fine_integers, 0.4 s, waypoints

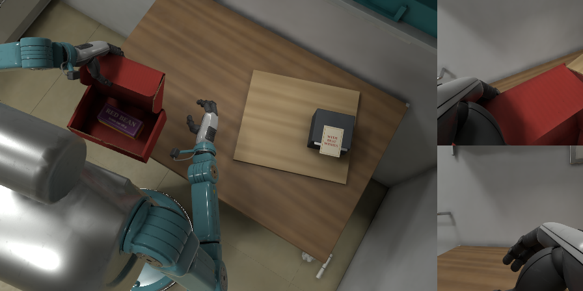R 426 -125 104, 47 65 -59, 88 -30 37, 39, tips 15 20 124, 21 74 126, 4 74 125. L 385 80 282, -10 -43 -89, -99 12 6, 44, tips 14 -19 124, 21 -80 124, 4 -76 124. Base. Camera 34 -368 1328, 25 11 -96, 38 -92 0
42610,-12524,10431,-19961,-17126,-12909,3920,1510,1973,12404,2108,7396,12587,397,7390,12483,38465,7989,28221,18331,-20311,3650,4412,1414,-1859,12384,2077,-7988,12449,384,-7555,12386,0,0,0

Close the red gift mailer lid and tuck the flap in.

42585,-12470,10407,-20095,-17069,-12910,3909,1439,1929,12403,2103,7416,12506,404,7331,12447,36607,15721,24622,17469,-19027,5229,3812,1810,-2680,12312,2109,-8015,12510,373,-7803,12522,35,14,0
